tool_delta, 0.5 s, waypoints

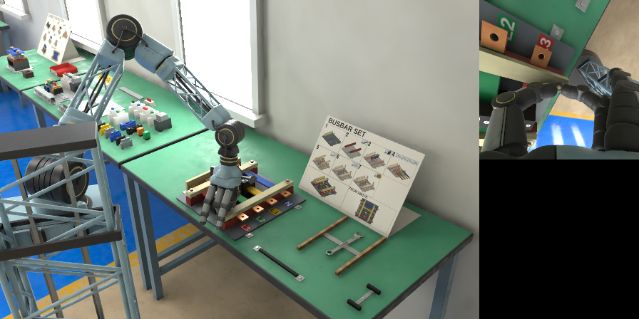R -85 993 1392, -10 98 -19, -44 -21 -87, 6, tips 0 -16 157, 30 99 175, 0 14 161, -30 99 175. Base. Camera 1066, -2 49 87, 100 4 0

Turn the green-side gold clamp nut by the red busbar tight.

R499500501500522398507t500496500i500500500m500504500r500500500 B500500500
